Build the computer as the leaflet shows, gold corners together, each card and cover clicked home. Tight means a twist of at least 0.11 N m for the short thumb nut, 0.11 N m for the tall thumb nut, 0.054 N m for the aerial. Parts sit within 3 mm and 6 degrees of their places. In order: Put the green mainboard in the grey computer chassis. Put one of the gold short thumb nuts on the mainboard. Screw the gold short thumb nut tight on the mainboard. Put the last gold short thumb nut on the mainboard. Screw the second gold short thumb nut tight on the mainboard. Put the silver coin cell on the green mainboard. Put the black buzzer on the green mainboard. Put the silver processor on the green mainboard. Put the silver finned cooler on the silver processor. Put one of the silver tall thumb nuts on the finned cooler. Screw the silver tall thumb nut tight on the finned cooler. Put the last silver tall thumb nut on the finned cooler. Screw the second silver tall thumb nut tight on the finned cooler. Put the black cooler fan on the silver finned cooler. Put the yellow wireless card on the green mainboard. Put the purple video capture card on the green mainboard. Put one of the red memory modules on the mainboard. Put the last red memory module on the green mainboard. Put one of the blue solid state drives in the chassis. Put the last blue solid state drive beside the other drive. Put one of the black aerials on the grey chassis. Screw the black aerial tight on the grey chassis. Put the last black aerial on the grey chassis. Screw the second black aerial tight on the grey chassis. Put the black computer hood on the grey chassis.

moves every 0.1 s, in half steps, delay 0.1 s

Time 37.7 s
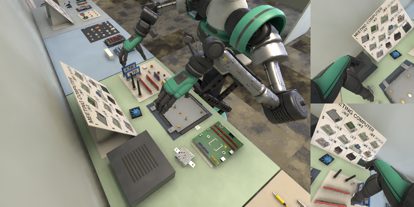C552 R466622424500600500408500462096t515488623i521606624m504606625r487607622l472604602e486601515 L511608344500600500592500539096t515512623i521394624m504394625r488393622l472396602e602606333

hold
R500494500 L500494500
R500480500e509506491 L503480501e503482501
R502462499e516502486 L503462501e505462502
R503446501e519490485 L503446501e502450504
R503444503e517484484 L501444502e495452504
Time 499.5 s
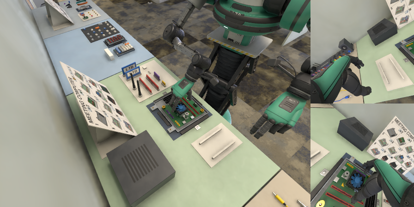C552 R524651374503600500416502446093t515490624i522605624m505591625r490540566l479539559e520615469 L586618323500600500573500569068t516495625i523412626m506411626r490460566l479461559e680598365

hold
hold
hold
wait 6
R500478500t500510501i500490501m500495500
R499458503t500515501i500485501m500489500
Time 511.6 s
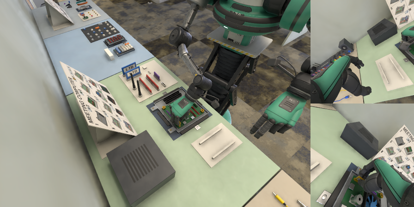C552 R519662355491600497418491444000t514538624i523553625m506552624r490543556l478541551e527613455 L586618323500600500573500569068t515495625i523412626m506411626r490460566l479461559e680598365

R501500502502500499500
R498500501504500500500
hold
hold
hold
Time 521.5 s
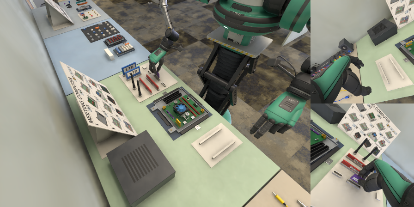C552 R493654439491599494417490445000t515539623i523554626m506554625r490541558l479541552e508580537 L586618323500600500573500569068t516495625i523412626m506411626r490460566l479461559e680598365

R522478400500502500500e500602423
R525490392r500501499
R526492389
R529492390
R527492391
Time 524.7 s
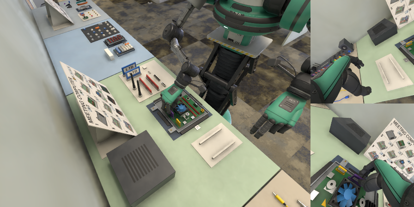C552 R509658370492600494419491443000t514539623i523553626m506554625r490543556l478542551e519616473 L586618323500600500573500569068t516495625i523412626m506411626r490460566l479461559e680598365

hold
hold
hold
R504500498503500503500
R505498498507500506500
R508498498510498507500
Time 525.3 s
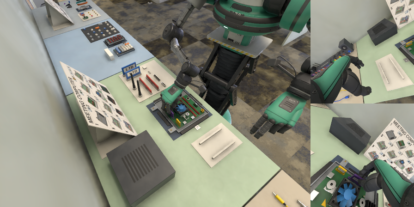C552 R510658370492600495419490443000t514539623i523553626m506554625r490543556l478542551e519616472 L586618323500600500573500569068t516495625i523412626m506411626r490460566l479461559e680598365

R508500498510498507500
R504502498506500504500
R499502498
R497502497
R496502495
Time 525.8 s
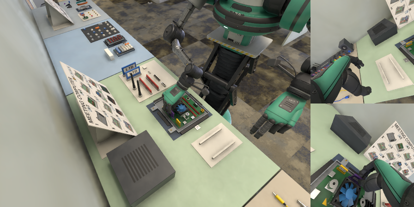C552 R510658370487599501419490442000t515539624i523554626m506553625r490543556l478542551e520615469 L586618323500600500573500569068t515495625i523412626m506411626r490460566l479461559e680598365

hold
R501500497
R503500497
R505502496
R505502498
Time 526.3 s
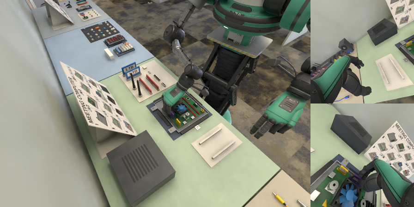C552 R510658369488599501419491442000t514539624i523553625m506553625r490543556l478542551e520615468 L586618323500600500573500569068t516495625i523412626m506411626r490460566l479461559e680598365

R505502498
R503502497497500497500
R499504498493500494500
R498504501490500493500
R502504504490500493500
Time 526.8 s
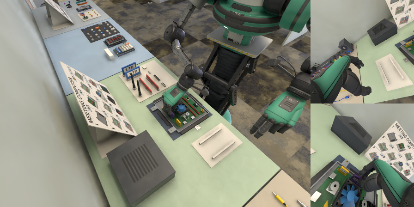C552 R510659369489599499419490442000t514539624i523553625m506553625r490543556l478542551e521615469 L585618323500600500573500569068t515495625i523412626m506411626r490460566l479461559e680598365

R502502504493500494500
R503502503
hold
R500500500
hold
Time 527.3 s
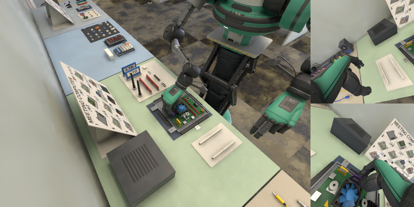C552 R511659370492600494419490443000t514539624i523553626m506553625r490543556l478542551e520616472 L585618323500600500573500569068t515495625i523412626m506411626r490460566l479461559e680598365

R500500500501500502500
hold
Ri494476487
hold
hold
R500502500t507542474
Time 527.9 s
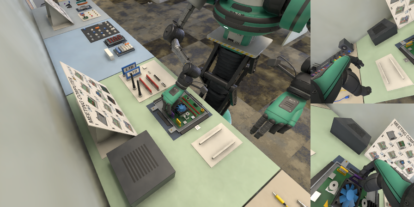C552 R510659370492599495419490443000t514539624i524553625m506553625r490543556l478542551e520616471 L586618323500600500573500569068t515495625i523412626m506411626r490460566l479461559e680598365

R500506500t507543473i493475486m499478486
R500510500
R500514500
R500516500
R502520499
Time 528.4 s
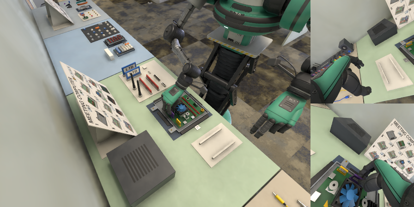C552 R510659370491599494419490443000t514539624i524553625m506553625r490543556l478542551e520616472 L586618323500600500573500569068t515495625i523412626m506411626r490460566l479461559e680598365

R502524499
R499502498500500500500t508545471i493476487
R499500498502498499500
hold
hold
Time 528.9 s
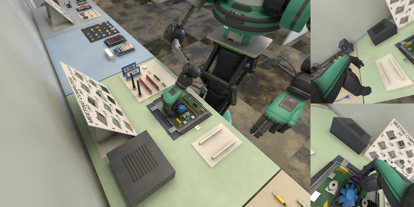C552 R510659370491599494419490443000t515539624i524553625m506553625r490543556l478542551e520617472 L586618323500600500573500569068t515495625i523412626m506411626r490460566l479461559e680598365

hold
hold
hold
hold
hold
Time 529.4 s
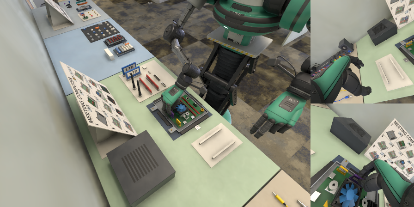C552 R510659370491599494419490443000t515539624i524553625m506553625r490543556l478542551e520617472 L586618323500600500573500569068t515495625i523412626m506411626r490460566l479461559e680598365

Rt506538479i494480490m499482489
R498502496t502516494i498492497m500493496
Rt500499500i500501500m500501500
Rt500499500
Rt500499500i500502500m499502500
Rt500499500i500502500m500502500
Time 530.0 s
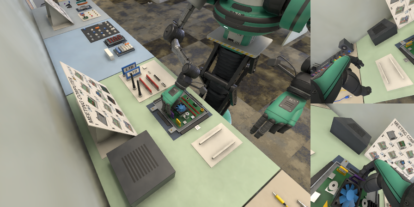C552 R510659369491599495419490442003t514536624i525554626m506555625r490543556l478542551e520616472 L586618323500600500573500569068t515495625i523412626m506411626r490460566l479461559e680598365

Rt501496500i500506500m500505500r500500501l500500501
Rt502496500r500498504l500499504
Rt502495500i499504500r500497505l501497504
Rm501502500r500498506l501498505
R503502501500500500500l500500503
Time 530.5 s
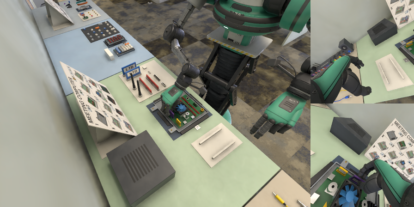C552 R510659369492600495419490442011t514534624i524560626m506560625r490540560l479539554e520616471 L586618323500600500573500569068t515495625i523412626m506411626r490460566l479461559e680598365

R503500501t502496501l500500503
R503482501r500500502
R500460504500500500500t502493501i500503500m500503501r500500502l500500502
R489446525t501493500i500504500m500504500r500500502
R479448549497500499500t499499500i500503500r500500502l501500501
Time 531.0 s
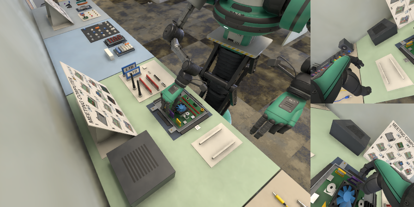C552 R510654370492600495419491442018t516528625i524562625m507562625r490540564l478539558e519616471 L586618323500600500573500569068t516495625i523412626m506411626r490460566l479461559e680598365

R466470575
R458490592499502498500e469490591
R455504598499502498500e470484602
R456504597498502496500t500501500e476476606
R456504597e480470606
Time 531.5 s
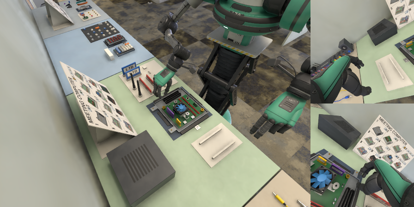C552 R500649391493599493418490443020t515529625i524564626m507565625r490540566l479539559e512613491 L585618323500600500573500569068t515495625i523412626m506411626r490460566l479461559e680598365

R456502597497502499500e485458606
R457504599497502499500
R456502597
R456504597499500498500
R458504596498502496500
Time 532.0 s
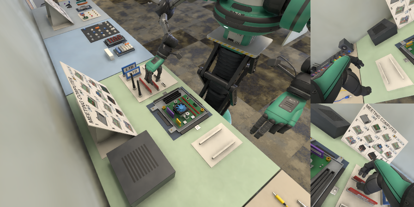C552 R489650417494599491417490445020t515529625i524564626m507565625r490540566l479539559e509602519 L586618323500600500573500569068t515495625i523412626m506411626r490460566l479461559e680598365

R459502593498502496500
R463504587
R470516569499500498500
R481526544
R488534523
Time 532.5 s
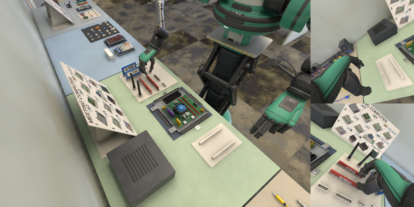C552 R480652438496599489417491445020t515529625i524564626m507565625r490540566l479539559e508578537 L586618323500600500573500569068t516495625i523412626m506411626r490460566l479461559e680598365

R495536509
R501524502
hold
R500500500
hold
hold
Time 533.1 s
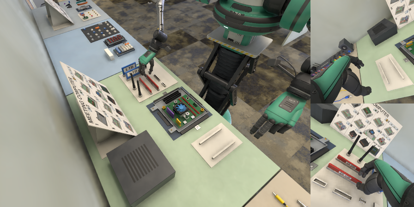C552 R479658440496599489417491445020t515529625i524564626m507565625r490540566l479539559e508579538 L586618323500600500573500569068t515495625i523412626m506411626r490460566l479461559e680598365

R500510500498502501500
R497520499
R498526501
R498522501
R502514499
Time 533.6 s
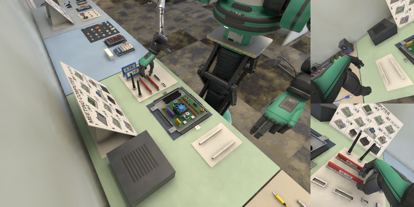C552 R479662440496599488416490446020t515529625i524564626m507565625r490540566l479539559e509582537 L586618323500600500573500569068t515495625i523412626m506411626r490460566l479461559e680598365

hold
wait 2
Rt500506500i500495500m500496501
hold
Rt500506500i500494500m500495500
Rt500505500i500494500m500494500
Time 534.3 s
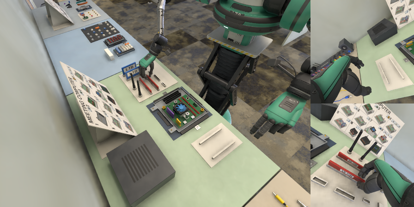C552 R479663440496599488416490446013t515533625i524561626m507562626r490540566l479539559e509583537 L586618323500600500573500569068t516495625i523412626m506411626r490460566l479461559e680598365

Rt500505500i500494500m500494500
Ri500494500m500494500
Rt500500499i500497499m500494499
Rt501518493i498491496m499492496r500500499l500500499
Rt504535482i496484492m498486491r500500497l500500498
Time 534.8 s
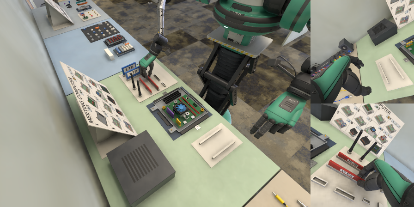C552 R479663440496599488416490446003t515536625i524554626m507554626r490540566l479539559e509583537 L586618323500600500573500569068t515495625i523412626m506411626r490460566l479461559e680598365

Rt507547471i495479489m498481487l500500497
Rt507545472r500500497
Rr500500497l501501498
Rt508543473i495478488r500500497l501501498
Rr500500497l501501498
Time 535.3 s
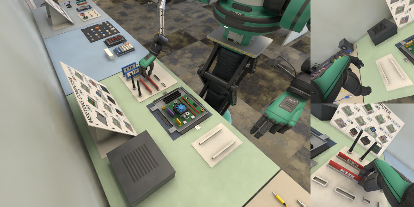C552 R479663440496599488416490446000t514539624i523553625m505554625r490540562l479539556e509583537 L586618323500600500573500569068t515495625i523412626m506411626r490460566l479461559e680598365

Rr500500497l500500498
R500488500
R500466500t507543473r500501498l500500498
R503444497
R510426489
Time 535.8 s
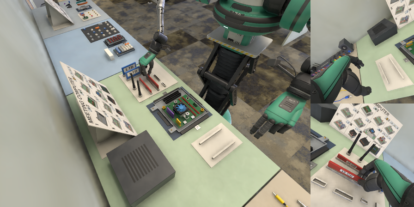C552 R479659440496599488416490446000t515539624i524553625m506554625r491540558l479540553e509581537 L585618323500600500573500569068t516495625i523412626m506411626r490460566l479461559e680598365

R525424473r499501499l500501499
R544436456
R560458439e498564466
R569480429r500501499l500501499e503592448
R573492425e509606432
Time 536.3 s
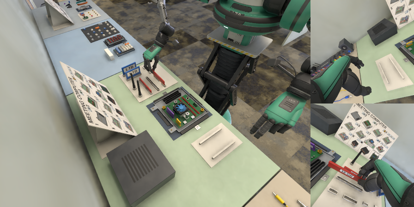C552 R489644429496599488416490446000t515539624i524553625m506554625r490541557l478541551e507582535 L586618323500600500573500569068t516495625i523412626m506411626r490460566l479461559e680598365

R575498424e515602423
R577500423e519592412
R575498424e521578407
R575500424
R575500424
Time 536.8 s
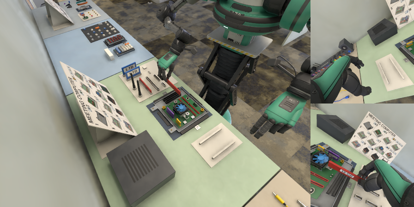C552 R509643409496599489416491446000t515539624i524553625m506554625r490542556l478542551e511607514 L586618323500600500573500569068t516495625i523412626m506411626r490460566l479461559e680598365

R572506427
R566516437
R552530450
R533544467e521514468
R517550484499500498500e513508490
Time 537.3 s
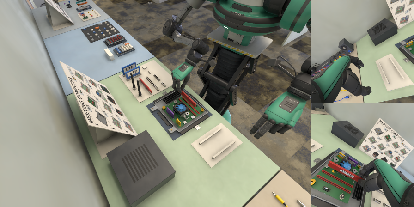C552 R525648393496599489416491446000t515539624i524553625m506554625r490542556l478542551e520619492 L586618323500600500573500569068t515495625i523412626m506411626r490460566l479461559e680598365

R506550495e510506502
R504538498e507506506
hold
R500502500i494477487r500501500
hold
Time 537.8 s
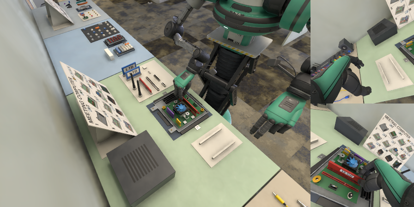C552 R527657391497599489416491446000t515539624i524553625m506554625r490542556l478542551e522621491 L586618323500600500573500569068t515495625i523412626m506411626r490460566l479461559e680598365

hold
hold
R499500503497500499500
R496502506494500496500
R494504507493498494500
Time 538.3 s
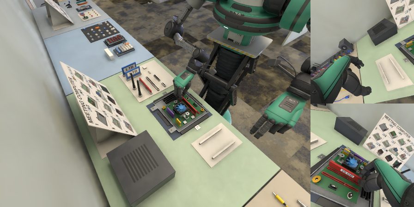C552 R526657392497599488416491446000t515539624i523553625m505554625r490543556l478542551e522621492 L586618323500600500573500569068t515495625i523412626m506411626r490460566l479461559e680598365

R495506509492498493500
R497508508492500493500
R497508503
R498508501
R500510500
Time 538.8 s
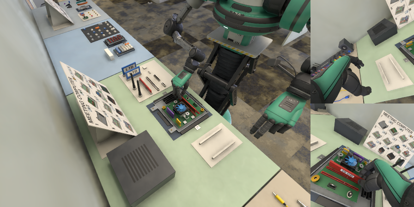C552 R525659393502598482416492446000t515539624i523553625m505554625r490543556l478542551e521620497 L586618323500600500573500569068t516495625i523412626m506411626r490460566l479461559e680598365

R500512500
R500510500
R501498502
Rt507542474
hold
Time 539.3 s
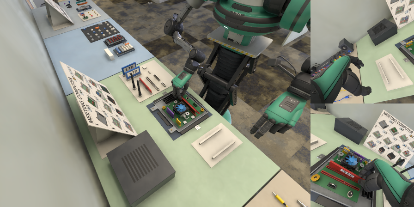C552 R526660393502598482416492446000t515539624i523554625m505553625r490543556l478542551e522620498 L586618323500600500573500569068t516495625i523412626m506411626r490460566l479461559e680598365

hold
R500500500
hold
hold
R501500497500498500500
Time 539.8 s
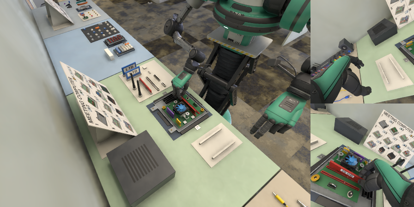C552 R526660393502598482416492446000t515539624i522554625m505553625r490543556l478542551e522620497 L586618323500600500573500569068t515495625i523412626m506411626r490460566l479461559e680598365

R505500496
R506500495
R506502495
R502502495
hold
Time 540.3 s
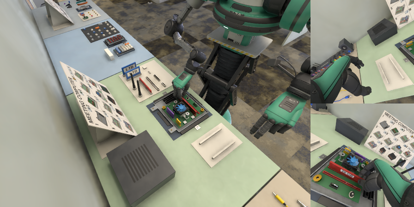C552 R526660392502598482417492445000t515539624i522554625m505554625r490543556l478542551e522621497 L586618323500600500573500569068t516495625i523412626m506411626r490460566l479461559e680598365

R497500497
R497500497
R498500501
R497502503
R498504505501500502500
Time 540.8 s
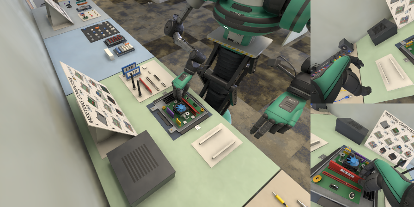C552 R526661391502598483417492445000t515539624i522554625m505553625r490543556l478542551e522621496 L586618323500600500573500569068t516495625i523412626m506411626r490460566l479461559e680598365

R500504504503500501500t506542474
R499502503503500503500
R499502503506500504500
R501502502506498504500
R501502502506494504500
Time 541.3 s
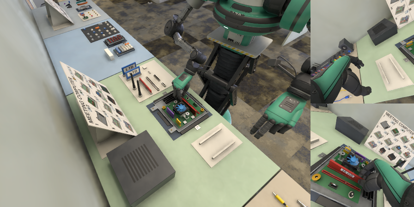C552 R526661392500599485417492445000t515539624i523553625m505554625r490543556l478542551e522621496 L586618323500600500573500569068t516495625i523412626m506411626r490460566l479461559e680598365

R501502502506492504500
R501502502506494504500
R500502500505502502500
R498502501503508503500
R499502498503512503500
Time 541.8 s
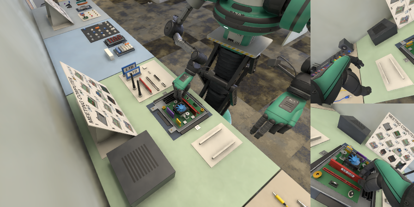C552 R526661392498599490418492443000t515539624i522554625m505553625r490543556l478542551e522621494 L586618323500600500573500569068t516495625i523412626m506411626r490460566l479461559e680598365

R499502498503512503500
R499502498503510503500
hold
R499500498503498501500
R499500498503494501500
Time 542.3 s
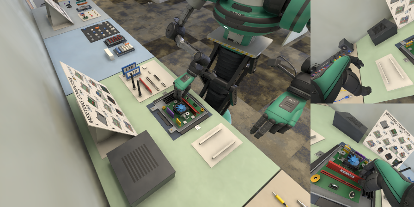C552 R526661391495600492415491448000t514539624i522553625m505554625r490543556l478542551e524622490 L586618323500600500573500569068t516495625i523412626m506411626r490460566l479461559e680598365

R500500500503492501500
R500500500
hold
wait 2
R502500499t504531485i497483492m500486492
R503500501t501510497i499495498m500496498
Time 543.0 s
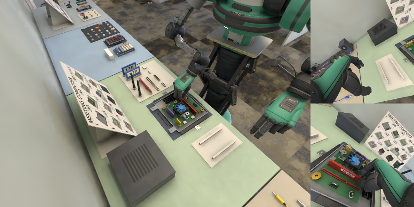C552 R526661391495600493417492445000t514539624i522553625m505554625r490543556l478542551e523622490 L586618323500600500573500569068t515495625i523412626m506411626r490460566l479461559e680598365

Rt500499500i499501500m501500500
Ri499502500m503502500
Rt500499500i499502500m501502500
Rt500498500i500502500m500502500
Rt500495500i500505500m500505500r500499502l500499501
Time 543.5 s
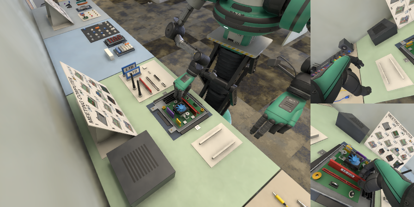C552 R527661391495600493417492445004t514537624i523556625m505556625r490543556l478542551e523622490 L586618323500600500573500569068t515495625i523412626m506411626r490460566l479461559e680598365

Rt501495500i501505500m501505500r500497503l500498504
Rr500498506l501497504
R500500500t501499500r500500504l501499505
R500498500r500500503
R500484500r500500502l500500503
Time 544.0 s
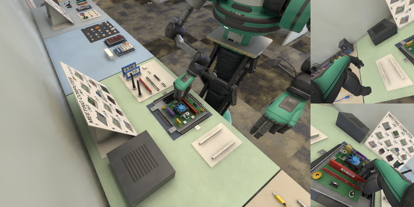C552 R527661391495600493417492445015t515532624i523561625m506562625r490541561l479539555e524622490 L586618323500600500573500569068t515495625i523412626m506411626r490460566l479461559e680598365

R501470497t500503500i500497500m500497500r500499504l500499503
R508470488499500503500t500505500i500495500m500495500
R516480477500498504500m500495500
R524490471501498506500t500504500i500495500m500495500
R527498468499498507500t500504500i500495500m500495500
